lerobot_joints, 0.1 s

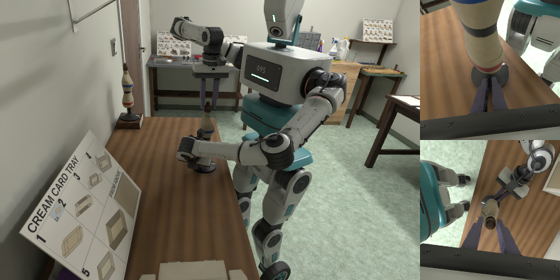R joints 113 29 -89 119 -66 91 15, 324 -76 291, 0 -1 -100, 97 -25 0, 35. L joints 65 17 -91 75 -67 70 -89, 357 -49 29, -48 -47 -74, -69 72 0, 10. Torso joints 404. Base. Camera 821 744 667, -47 -74 -48, -86 50 7
{"right_j1.pos": 113.0, "right_j2.pos": 29.2, "right_j3.pos": -89.3, "right_j4.pos": 119.0, "right_j5.pos": -66.4, "right_j6.pos": 91.0, "right_j7.pos": 14.9, "right_grip.pos": 27, "left_j1.pos": 64.9, "left_j2.pos": 17.2, "left_j3.pos": -91.2, "left_j4.pos": 74.8, "left_j5.pos": -67.3, "left_j6.pos": 69.8, "left_j7.pos": -89.3, "left_grip.pos": 8, "t1.pos": 404.3, "forward.pos": 0.0, "left.pos": 0.0, "turn_left.pos": 0.0}

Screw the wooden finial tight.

{"right_j1.pos": 109.5, "right_j2.pos": 29.5, "right_j3.pos": -85.8, "right_j4.pos": 119.3, "right_j5.pos": -68.2, "right_j6.pos": 93.4, "right_j7.pos": -13.1, "right_grip.pos": 27, "left_j1.pos": 64.7, "left_j2.pos": 17.1, "left_j3.pos": -91.5, "left_j4.pos": 74.6, "left_j5.pos": -67.7, "left_j6.pos": 69.3, "left_j7.pos": -89.3, "left_grip.pos": 8, "t1.pos": 404.1, "forward.pos": -0.1, "left.pos": 0.0, "turn_left.pos": 0.0}
